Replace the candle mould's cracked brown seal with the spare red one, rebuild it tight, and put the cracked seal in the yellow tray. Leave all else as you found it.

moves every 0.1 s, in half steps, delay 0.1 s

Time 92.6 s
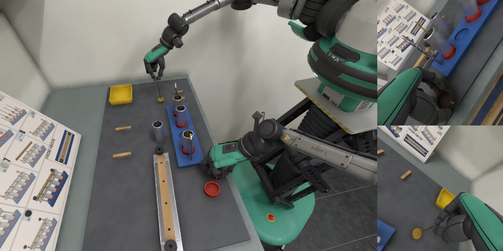C545 R464601427499600499402499480000t515538624i517553626m507543572r490540564l478539558e555539484 L522628329495599491599504484038t515481625i524428626m507428626r490459561l479460555e595548266

L500500500
hold
hold
hold
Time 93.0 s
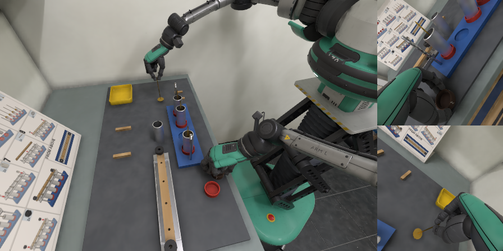C545 R464601427499600499402499480000t515538624i517553626m507543572r490540564l478539558e555539484 L522628329495599491599504484038t515481625i524428626m507428626r490459561l479460555e595549266

Lt500497500i500501500m500502500
Lt500501500i500501500m500501500
L500498500i500499500m500499500
L500496500t500501500i500498500m500498500
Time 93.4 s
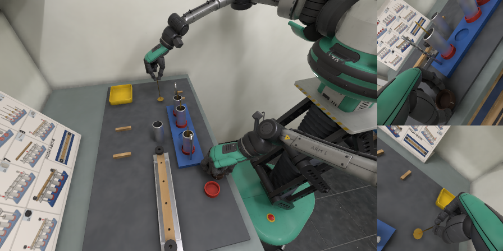C545 R464601427499600499402499479000t515538624i517553626m507543572r490540564l478539558e555539484 L522628329495599491599504484039t515482625i524428626m507428626r490459561l479460555e595549266

L500490500t500502500i500497500m500497500e497490502
L500480500t500503500i500497500m500497500
L501466497t500507500i500492500m500491500r500500502l500500502
L499456491502500499500t500505500
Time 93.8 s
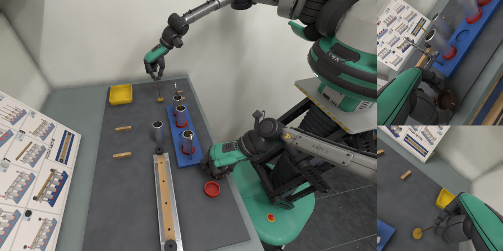C545 R464600427499600499402499479000t515538624i517553626m507543572r490540564l478539558e555538484 L522626329495599491599504484044t515484625i524425626m507425626r490459561l479460555e595547265

L492454477504500499500m500495499r500500502
L485462460509500499500r500500502l500500502
L479478440511500498500r500500502
L477492433512500497500
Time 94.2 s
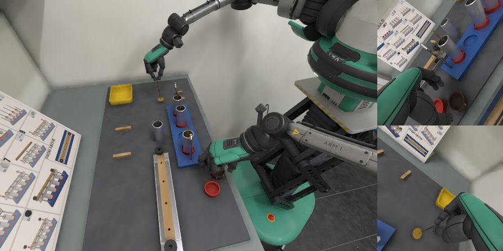C545 R464601427499600499402499479000t515538624i517553626m507543572r490540564l478539558e555538484 L520617325495600494599504484056t515489625i524418626m507418625r490459564l478460557e600543263

L481510446509500499500r500501501l500501501
L487522466506500498500r500501501
L494526484e498504501
L499520496l501501501e497502502
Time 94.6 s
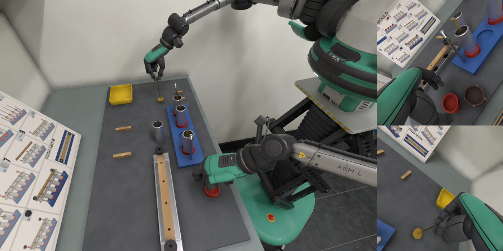C545 R464601427499600499402499479000t515538624i517553626m507543572r490540564l478539558e555538484 L517619315496600500599504484056t515489625i524418626m507417625r490460565l478460559e605543260

Le498502501
L501504502
hold
hold
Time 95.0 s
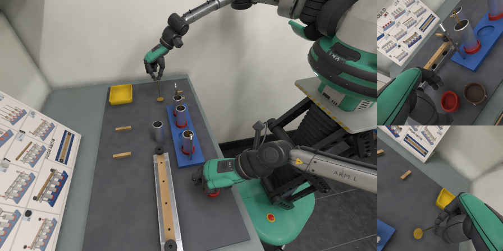C545 R464601427499600499402499480000t515538624i517553626m507543572r490540564l478539558e555538484 L516621314497600501599503484056t515489625i524418626m507417625r490460566l479461560e604543261

hold
L500504500
L500512500501500502500
L500524500
